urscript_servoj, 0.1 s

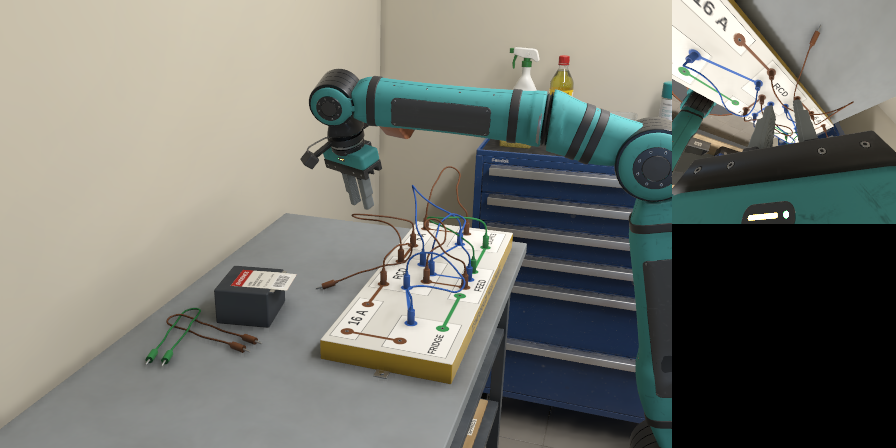R joints 20 6 81 -16 101 118, 627 -263 226, -22 -20 -95, 65 -76 1, 26. Base. Camera 721 1123 703, -3 -93 -35, -100 4 -1
servoj([0.3410, 0.0990, 1.4161, -0.2726, 1.7602, 2.0628])
rq_move(194)
set_base([0.000, 0.000, 0.0000])

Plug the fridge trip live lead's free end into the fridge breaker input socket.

servoj([0.4356, 0.1230, 1.4449, -0.0791, 1.6077, 2.2214])
set_base([0.000, 0.000, -0.0001])
